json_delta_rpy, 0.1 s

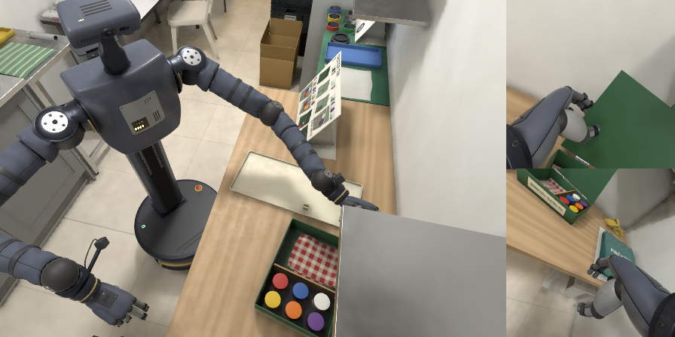R 526 -343 135, 1 0 -100, 91 42 1, 60, tips 15 9 124, 23 84 125, 6 84 126, -10 40 66, -21 39 60. L 854 289 188, 80 -52 -31, -55 -84 -1, 22, tips 15 -28 125, 24 -65 125, 7 -65 126, -10 -40 66, -21 -39 59. Base. Camera 874 -206 1002, -44 40 -81, 67 74 0

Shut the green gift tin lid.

{"left": {"position": {"x": -5.1, "y": -2.9, "z": 2.7}, "rotation": {"roll": 1.1, "pitch": -2.6, "yaw": -0.6}, "grip": 0.24}}
